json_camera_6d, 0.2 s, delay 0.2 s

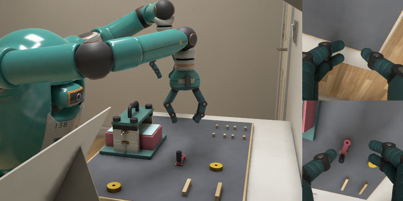R 103 51 1101, 3 97 23, 99 -6 11, 49, tips 0 -33 145, 12 32 147, -12 33 147. L 53 -99 1372, 2 96 27, -100 2 2, 25, tips 0 22 146, 12 -20 147, -12 -21 147. Base. Camera 1285, -2 -96 -27
{"right": {"position": [0.103, 0.051, 1.101], "rotation": [-0.123, -0.223, 0.967, 0.992, -0.061, 0.112], "gripper": 0.049, "thumb": [0.000, -0.033, 0.145], "index": [0.012, 0.032, 0.147], "middle": [-0.012, 0.033, 0.147]}, "left": {"position": [0.053, -0.099, 1.372], "rotation": [-0.011, 0.272, -0.962, -1.000, 0.021, 0.018], "gripper": 0.025, "thumb": [0.000, 0.022, 0.146], "index": [0.012, -0.020, 0.147], "middle": [-0.012, -0.021, 0.147]}, "base": [0.000, 0.000, 0.000]}

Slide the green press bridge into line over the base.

{"right": {"position": [0.156, 0.101, 1.045], "rotation": [-0.384, -0.169, 0.908, 0.921, -0.133, 0.365], "gripper": 0.049, "thumb": [0.000, -0.033, 0.145], "index": [0.012, 0.032, 0.147], "middle": [-0.012, 0.033, 0.147]}, "left": {"position": [0.053, -0.099, 1.372], "rotation": [-0.012, 0.272, -0.962, -1.000, 0.021, 0.018], "gripper": 0.025, "thumb": [0.000, 0.022, 0.146], "index": [0.012, -0.020, 0.147], "middle": [-0.012, -0.021, 0.147]}, "base": [0.000, 0.000, 0.000]}
